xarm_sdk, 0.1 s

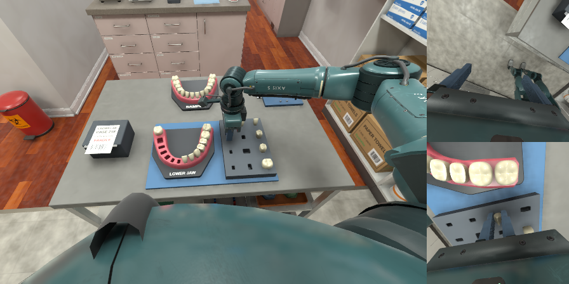R 485 -219 906, -1 1 -100, 96 -28 -1, 15. L 366 443 1153, 0 0 -100, 0 -100 0, 110. Base. Head -20 52. Camera 100 -25 1408, 58 -21 -79, -34 -94 0
right.set_servo_cartesian([485.0, -219.4, 906.2, -179.5, -0.3, 74.0])
right.set_gripper_position(120)
left.set_servo_cartesian([365.6, 442.9, 1153.2, -180.0, -0.1, 0.1])
left.set_gripper_position(850)
base.move(0.0, 0.0, 0.0)
head.move(-19.7, 51.7)

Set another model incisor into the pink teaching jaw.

right.set_servo_cartesian([485.0, -219.4, 914.2, -179.5, -0.3, 74.0])
right.set_gripper_position(0)
base.move(0.0, -0.1, 0.0)
